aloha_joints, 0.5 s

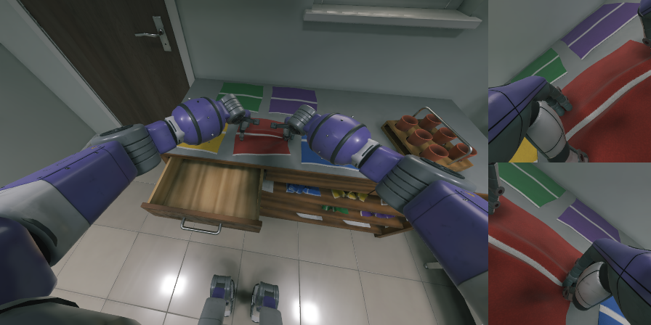R joints 79 21 -74 66 29 -56 57, 642 -100 815, 1 0 -100, 100 -4 1, 0, tips 15 45 121, 19 57 125, 4 55 124, -12 52 122. L joints 79 20 -72 63 34 -52 46, 650 81 823, 2 0 -100, -99 10 -2, 68, tips 15 -5 124, 21 -88 125, 4 -88 125, -13 -89 122. Torso joints 463. Base. Head 8 56. Camera 141 10 1338, 55 8 -83, 14 -99 0
[1.386, 0.343, -1.249, 1.099, 0.585, -0.907, 0.797, 0.71, 0.015, -0.005, 0.124, 0.021, -0.088, 0.125, 0.004, -0.088, 0.125, -0.013, -0.089, 0.122, 1.376, 0.375, -1.286, 1.146, 0.509, -0.970, 0.995, 0.00, 0.015, 0.045, 0.121, 0.019, 0.057, 0.125, 0.004, 0.055, 0.124, -0.012, 0.052, 0.122, 0.463, 0.000, 0.000, 0.000, 0.140, 0.978]

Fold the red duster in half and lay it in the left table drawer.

[1.373, 0.323, -1.251, 1.055, 0.576, -0.876, 0.791, 0.71, 0.015, -0.006, 0.124, 0.021, -0.088, 0.125, 0.004, -0.089, 0.125, -0.013, -0.089, 0.122, 1.375, 0.371, -1.287, 1.137, 0.510, -0.966, 0.993, 0.00, 0.019, 0.067, 0.110, 0.020, 0.039, 0.117, 0.005, 0.049, 0.122, -0.012, 0.052, 0.122, 0.463, 0.000, 0.000, 0.000, 0.139, 0.976]
